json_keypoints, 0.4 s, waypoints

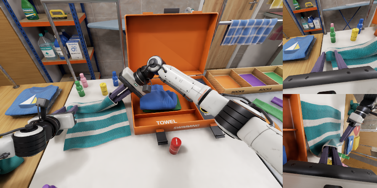R 577 95 854, -2 77 -64, 12 64 76, 13. L 566 279 828, 86 7 -50, 8 -100 0, 40. Base. Head -5 42. Camera 153 -7 1268, 74 -7 -67, -9 -100 0
{"right": {"points": [579.1, 2.5, 931.0, 575.2, 84.1, 841.6, 579.1, 105.1, 866.7]}, "left": {"points": [462.5, 270.3, 888.0, 568.7, 249.2, 828.4, 563.7, 308.6, 828.3]}, "base": [0.0, 0.0, 0.000], "head": [-0.088, 0.734]}

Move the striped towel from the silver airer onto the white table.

{"right": {"points": [579.9, 1.1, 932.0, 576.4, 84.5, 844.9, 579.3, 100.6, 863.9]}, "left": {"points": [462.5, 270.3, 883.2, 568.7, 249.4, 823.5, 563.7, 308.7, 823.5]}, "base": [0.0, 0.0, 0.001]}
